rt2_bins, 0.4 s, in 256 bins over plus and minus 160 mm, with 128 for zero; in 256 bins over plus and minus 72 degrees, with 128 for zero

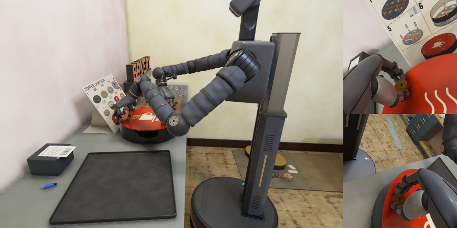R 426 -12 100, -1 1 -100, -70 71 1, 18, tips 15 30 124, 23 61 124, 7 65 125, -10 40 61, -21 39 55. L 616 184 100, 1 0 -100, -93 -37 -1, 19, tips 16 -28 124, 24 -62 125, 6 -62 125, -10 -40 61, -21 -40 55. Base. Camera 134 1036 504, 24 -90 -37, -97 -26 0

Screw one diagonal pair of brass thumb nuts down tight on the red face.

0 129 129 128 128 128 53 246 128 127 129 128 128 128 128 127 128 128 128 126 128 129 126 128 128 128 128 128 56 243 127 127 128 128 128 128 128 128 128 128 128 126 128 128 127 128 128 128
